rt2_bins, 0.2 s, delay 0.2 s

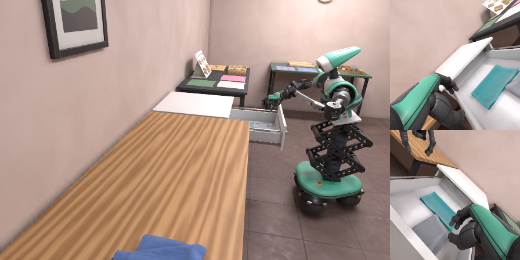R 491 -101 818, 21 5 -98, 94 25 21, 13, tips 15 33 124, 24 60 126, 6 61 125, -10 40 66, -22 39 59. L 570 172 879, 32 -10 -94, -89 30 -34, 46, tips 15 -16 125, 24 -77 125, 6 -78 125, -10 -40 66, -21 -39 60. Base. Camera 739 2298 1540, 16 -91 -39, -98 -19 3

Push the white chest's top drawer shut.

0 128 128 128 128 128 128 221 128 128 128 128 128 128 128 128 128 128 128 128 128 128 128 128 128 128 128 128 128 131 128 128 128 128 128 128 128 128 128 128 128 128 128 128 128 103 128 128
